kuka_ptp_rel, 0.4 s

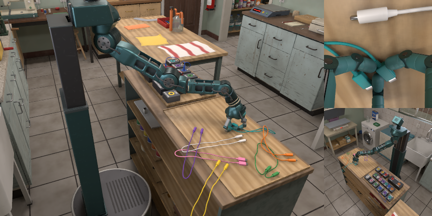R joints 32 53 38 -8 -53 -168, 606 -341 885, 0 0 -100, -75 66 0, 17, tips 0 -12 135, 18 10 136, -16 9 135. Torso joints 683. Base. Camera -161 -1193 1717, 33 77 -54, 92 -39 1

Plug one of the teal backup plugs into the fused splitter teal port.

PTP_REL {A1 -0.05, A2 -0.77, A3 5.64, A4 0.44, A5 -4.80, A6 -0.75}
GRIP(1.2)
